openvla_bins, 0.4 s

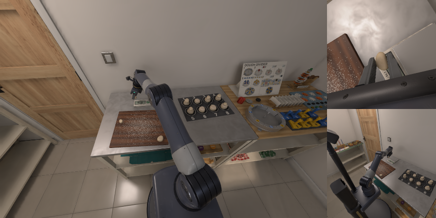R -244 -102 903, -38 57 73, 16 -74 66, 25. Base. Head -10 48. Camera 706, 0 -67 -74

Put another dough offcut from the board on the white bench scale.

161 104 155 128 165 170 56 128 128 128 128 128
